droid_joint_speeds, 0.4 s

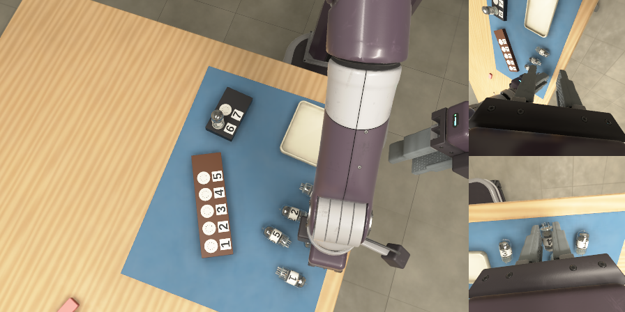R joints -11 76 9 47 11 44 93, 602 -53 37, 4 14 -99, 100 0 5, 21. L joints -11 27 32 91 58 30 -40, 471 13 176, 12 -45 -88, 3 89 -46, 36. Torso joints 826. Camera 691 -184 756, -27 -7 -96, -24 97 -1

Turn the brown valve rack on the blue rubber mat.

[0.00, 0.07, -0.01, -0.05, 0.00, 0.00, 0.00, 0.62, 0.00, 0.00, 0.00, 0.00, 0.00, 0.00, 0.00, 0.62, 0.000]
